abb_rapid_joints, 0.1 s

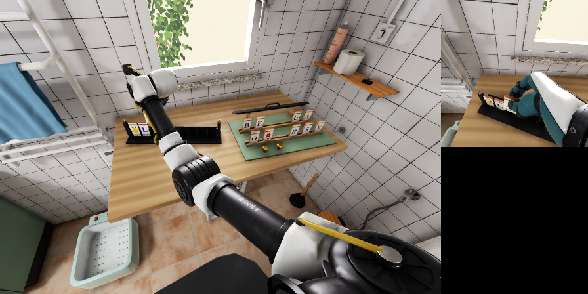R joints 62 -14 58 -7 -71 45, 748 -54 178, 22 48 -85, 91 -42 0, 2, tips 15 37 124, 23 55 125, 6 54 126, -10 42 56, -22 42 51. Torso joints 328. Base. Camera 91 -38 570, 62 -33 -72, -45 -89 2
MoveAbsJ [62.3,-14.4,58.1,-7.2,-70.8,44.6], vmax, fine, tool0;
g_MoveTo 2.1;
Set_thumb [15.3,37.5,124.1];
Set_index [23.3,54.8,125.5];
Set_middle [6.3,54.5,125.6];
Set_ring [-9.6,42.1,55.9];
Set_little [-21.7,41.5,51.1];
Set_torso [328.2];
Set_base [0.0,0.0,0.0];

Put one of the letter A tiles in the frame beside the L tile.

MoveAbsJ [61.7,-13.8,53.1,-7.0,-64.8,45.1], vmax, fine, tool0;
g_MoveTo 0.0;
Set_thumb [17.1,50.6,119.8];
Set_index [21.9,47.9,122.5];
Set_middle [5.8,47.2,122.3];
Set_ring [-9.7,42.3,55.6];
Set_little [-21.1,40.7,51.8];
